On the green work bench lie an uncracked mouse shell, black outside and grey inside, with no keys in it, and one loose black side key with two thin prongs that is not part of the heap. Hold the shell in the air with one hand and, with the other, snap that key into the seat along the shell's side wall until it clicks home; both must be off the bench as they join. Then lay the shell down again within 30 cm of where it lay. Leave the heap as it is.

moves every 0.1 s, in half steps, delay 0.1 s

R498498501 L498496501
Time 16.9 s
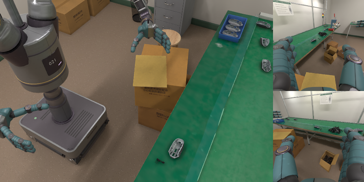C550 R367750406599511492492503400202t500381732i537616735m500616735r463616735e257633396 L520746551506510401400503494202t500620732i537383734m500383734r463383734e455644654

Li500497499r500497499
Li500483493r500483493
R498496501 Li500472487r500472487
Li500463478r500463478
hold
Li500480485r500480485
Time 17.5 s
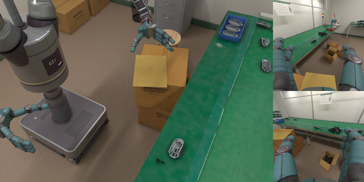C550 R367750406599511492492503400202t500381732i537616735m500616735r463616735e257633396 L520746551506510401400503494202t500620732i537350718m500383734r463350718e455644654

hold
hold
hold
Ri500504499r500504499
Ri500517493r500517493
Ri500528487r500528487
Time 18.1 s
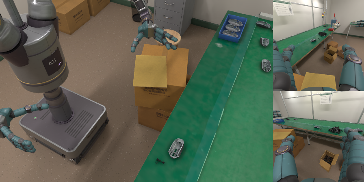C550 R367750406599511492492503400202t500381732i537617735m500616735r463617735e257633396 L520746551506510401400503494202t500619732i537336706m500383734r463336706e455644654

Ri500537478r500537478
Ri500527482r500527482
Ri500519485r500519485
Ri500510492r500510492
hold
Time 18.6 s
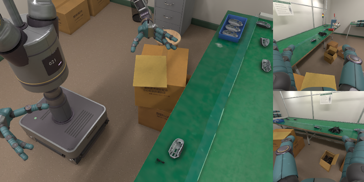C550 R367750406599511492492503400202t500381732i537659711m500616735r463659711e257633396 L520746551506510401400503494202t500619732i537336706m500383734r463336706e455644654

Rt500501500 Lm500501500
R505492497t500506500m500494500 L498496488503498501500t500494500m500506500
R518486491503498501500t500512500m500489500 L500496466505496502500t500488500m500512500
R533476485506498503500t500511500m500489500 L501494436509494504500t500489500m500512500
R547470478509498504500t500509499m500489499 L503494415513490507500t500491500m500511500
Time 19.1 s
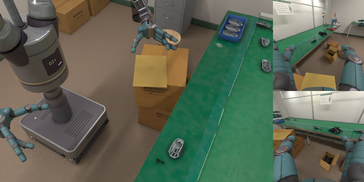C550 R369749405599511492492503400195t500387732i537664707m500610735r463664707e258632396 L520746548507511401400502493195t500613732i537336706m500390735r463336706e456642653

R556462473512496505500t500507499m500489499 L501492398516488510500t500493500m500511500
R563456470512496505500t500506500m500489500 L503490393519488510500t500494500m500511500
R567452468513496507500t500507500m500488500 L503490388519488510500t500494499m500511499
R568452469513496507500t500507500m500487500 L505490389518488509500t500493499m500511500
R568452469510496506500t500508500m500488500 L503492388518488509500t500492499m500512500
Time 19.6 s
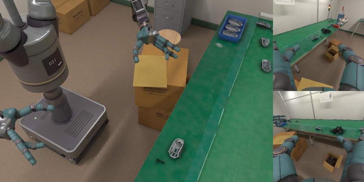C550 R384740398599516497495514401165t500399732i537664707m500592735r463664707e270618395 L522745523515524404402495483164t500601733i537336706m500408735r463336706e459631644

R569454469510498506500t500508500m500488500 L504490390520486508500t500491500m500513500
R568454467510498506500t500508500m500487500 L505490389520486508500t500491500m500512500
R568452467512498505500t500509500m500488500 L505490389518486509500t500491500m500512500e520476438
R565454469510498506500t500510500m500488500 L505492392518486509500t500491500m500512500
R562456472510498506500t500510499m500488500 L503490397517484507500t500490500m500512500
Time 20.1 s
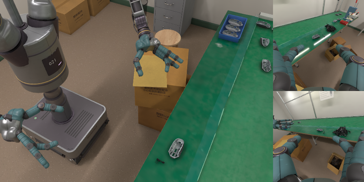C550 R402729389598521503498525403133t500410732i537664707m500572734r463664707e283605397 L523745495523540411405491472134t500589732i537336707m500427734r463336706e463624631

R557458475510498506500t500510500m500488500 L502490404515486508500t500490500m500512500
R553460477507498505500t500510500m500488500 L500492414513488507500t500489500m500512500
R549464477507500505500t500511500m500488500 L502492418512488505500t500489500m500512500e514460389
R549466477507500505500t500511500m500488500 L503494419511488503500t500490500m500512500e508450372
R547466478507500505500t500510500m500488500 L505492419513488504500t500490500m500512500e500444360
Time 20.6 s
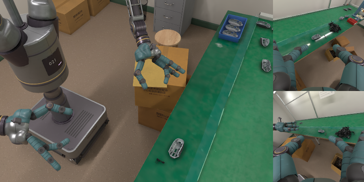C550 R417720382596526509499534406101t500425732i537664707m500554734r463664707e292596399 L524745471528552419409488460102t500575732i537336707m500445734r463336707e467619612

R547464478506500503500t500512500m500495500 L507492422513486504500t500488500m500512500e490442354
R548464480507500505500t500512500m500495500 L506490420513486504500t500488500m500512500
R550464479507500505500t500512500 L506492420513486504500t500488500m500512500
R552462478507500505500t500512500m500498500 L507490418513486504500t500488500m500512500
R552464478507498505500t500512500 L507490418515486503500t500488500m500512500
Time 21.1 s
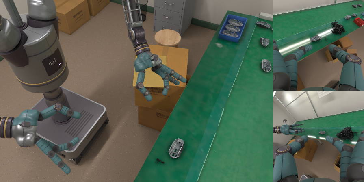C550 R430713376595530512498542409074t500441732i537664707m500543734r463664707e300592401 L525745450532561428414487451067t500559732i537336707m500463735r463336707e465608581

R553462477507498505500t500501500m500499500 L506490416514486502500t500488500m500505500
R553462477507500505500t500506499i500497502m500489498r500497502 L506490411514484502500t500488500m500505500
R553460477507500505500t500504500i500500499m500500501r500500499 L506492411514484502500t500487500m500503500
R555460476508500507500t500505500i500501499m500502501r500501499 L505490410514482502500t500487500
R560458476508500507500t500504500i500506494r500506494 L505490405514482502500t500487500
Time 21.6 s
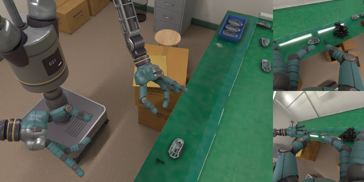C550 R443705369593533517498550413057t500451732i537659712m500537734r463659712e308589403 L526745428536570438420489440039t500542732i537336707m500475735r463336707e454601546

R566456475508500507500i500506494r500506494 L506488393514482502500t500498499m500503499
R567454472510500506500i500506494r500506494 L507488388516480501500t500499500m500501500
R568452469511500508500i500504496r500504496 L505490385516480501500t500495500e425568363
R562456472508502507500i500504496r500504496 L503490388513480500500t500495500e448586392
R556460478505502506500 L507490400512482498500t500495500e470602416
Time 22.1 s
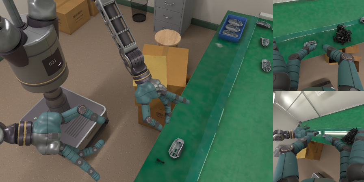C550 R460695361590537523496558419059t500454732i537658712m500542735r463658712e320590403 L527744402540579453430493429027t500532732i537336707m500477734r463336707e436608514

R543468487505502504500i500504497r500504497 L505492419510486497500t500495498i500501501m500508497r500501501e481604438
R531474491504502503500i500504497r500504497 L504492439505488497500t500499500i500501500m500499500r500501500e491598453
R517484493i500505496r500505496 L506494468t500499500r500500499
Ri500506494r500506494 L505494488498498496500i500499499r500499499
Li500496496m500498501
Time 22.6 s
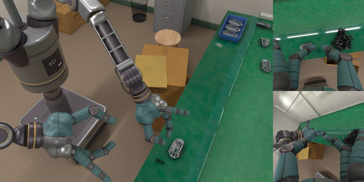C550 R470689356588540525493562422059t500455732i537660711m500542735r463660711e329591404 L528744383543584466439499421021t500527731i537341711m500478734r463337708e432629500

Ri500505496r500505496 Li500496496
R497496504500500500500 Li500494494
R499496503i500505495r500505495 Li500494494
Li500494494
Li500494494
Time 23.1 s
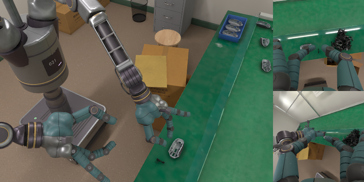C550 R470688356588540524493562422059t500455732i537664707m500542735r463664707e328591404 L529744383544583465439499421023t500527731i537342712m500476735r463335706e432629500

L498494505
R498494505 L497492506i500493494
R497490508 L497490508
hold
Li500497497
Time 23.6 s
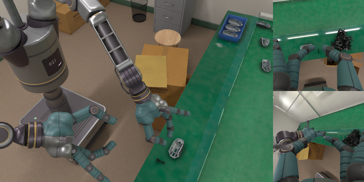C550 R470688357588540524493562422059t500455732i537664706m500542735r463664706e328590404 L529743383544583465439499421023t500527731i537339709m500476735r463336706e432628500

L497496504
hold
Li500497497
R497498504 L497498504
R497506504e504524491 L497506504e503530496
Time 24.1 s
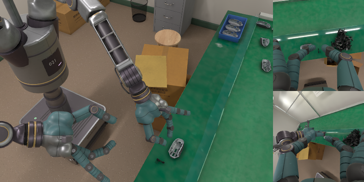C550 R470688357588540524493562422059t500455732i537664706m500542735r463664706e328590404 L529743384544583465439499421023t500527731i537339710m500476735r463336706e432627500

R499518503e504536491 L497518504i500495496e503542496
R499530503e506548495 L498532505e503554496
R500538504e508554494 L500540504i500498498e503560496
R500546504e507558492 L499546503e503566496
R500548504e509558491 L499546503e502566495
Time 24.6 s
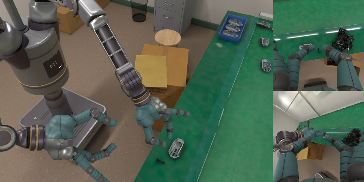C550 R470694357588541524493562422059t500455732i537664706m500542735r463664706e328597404 L529750384544583465439499421023t500527731i537336706m500476735r463336706e432634500

R497544504e508556494 L497542504e502564495
R497538504e506556495 L497538504e503560496
R497536504e506554495 L497536504e503560496
R500536504e509552495 L497536504e503560496
R500540504e509554495 L497540504e503562496
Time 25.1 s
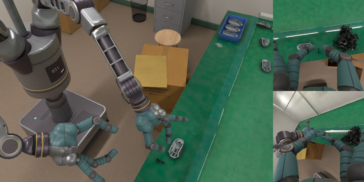C550 R470706357588540524493562422059t500455732i537664706m500542735r463664706e328608403 L529762384544583465439499421023t500527731i537336707m500476735r463336706e432645500

R500542504e508556494 L500542504e503564496
R497540504e506554495 L500540504e503562496
R499534503e507552496 L499534503e503558496
R499536503e509552495 L497536504e503560496
R497536504e509552495 L497538504e503560496
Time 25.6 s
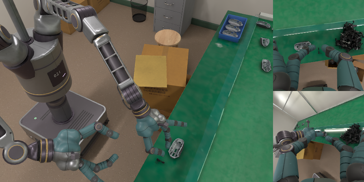C550 R470718357588540524493562422059t500455732i537664706m500542735r463664706e328619403 L529773384544583465439499421023t500527731i537336707m500476735r463336706e433656500

R499536503e507552496 L497536504e503560496
R499538503e506556495 L499538503e501562497
R500540504e506556495 L497538504e501562497
R497540504e506554495 L499542503e503564496
R499538503e509552495 L499538503e503560496
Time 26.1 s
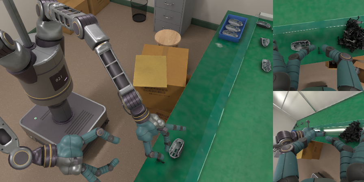C550 R470728357588540524493562422059t500455732i537664706m500542735r463664706e328630403 L529784384544583465439499421023t500527731i537336707m500476735r463336706e433668500

R497536504e509552495 L497538504e503560496
R500536504e507554496 L497536504e501558497
R499536503e505554497 L497534504e501560497
R499530503e506552499 L499530503e501556497
R499520503e505538497 L499520503e501546497
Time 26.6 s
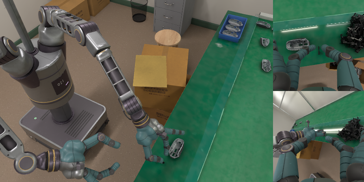C550 R470739357588540524493562422059t500455732i537664706m500542735r463664706e328641404 L529794384544583465439499421023t500527731i537336707m500476735r463336706e432678500

Re507524496 L499508503e503532496
R499498503
hold
hold
hold
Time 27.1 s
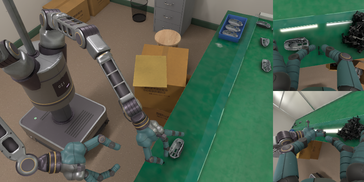C550 R470742357588540524493562422059t500455732i537664706m500542735r463664706e328645404 L529797384544583465439499421023t500527731i537336707m500476735r463336706e432682500

hold
L500512500499498498500
L503528496e512552496
L503540496498500496500e516556496
L509534500498500496500e511550499
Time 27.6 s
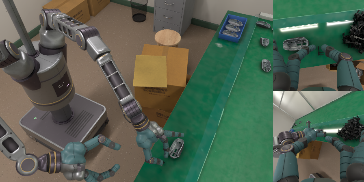C550 R470742357588540524493562422059t500455732i537664706m500542735r463664706e328645404 L528801383544583466439500420023t500527731i537336707m500476735r463336706e433686500

L501528502e507542496
R497494504 L499518503e508536498
L496508502e503526496
hold
hold
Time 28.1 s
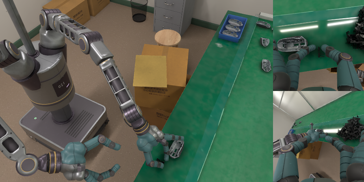C550 R470742357588540524493562422059t500455732i537664706m500542735r463664706e328645404 L530808383546582465440500420023t500527731i537336707m500476735r463336706e435692500

Lt500498501m500503500
Lt500496501m500505500
Lt500495500m500506500
Lt500494500m500506500
Lt500494500m500506500
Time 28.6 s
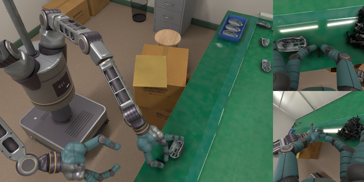C550 R470742357588540524493562422059t500455732i537664706m500542735r463664706e328645404 L530808382546582465439500420015t500524732i537336707m500480735r463336706e435692500

L499496503t500495500m500506500
Lt500494500m500506500
Lt500494500m500506500
Lt500495500
Lt500498499m500504498r500501501
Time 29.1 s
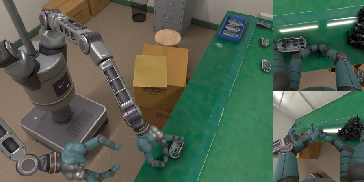C550 R470742357588540524493562422059t500455732i537664706m500542735r463664706e328645404 L530808382546582465439500420000t500516732i537336707m500488735r463336706e435692500

Lt500496498i500505504m500508496r500505505
Lt500494496i500510508m500512494r500510508
Li500510508r500510509
Lt500493497i500510508m500512495r500513510
Li500510507r500507505
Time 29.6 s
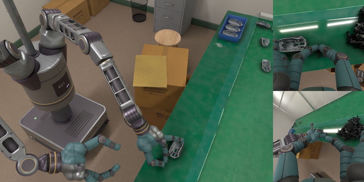C550 R470742357588540524493562422059t500455732i537664706m500542735r463664706e328645404 L530808382546582465439500420000t500515732i537344713m500489734r463348717e435692500

Li500511507r500507505
Li500511507
Li500511507r500502501
L496488502i500511506r500502501
R502498504 L496470502i500511506
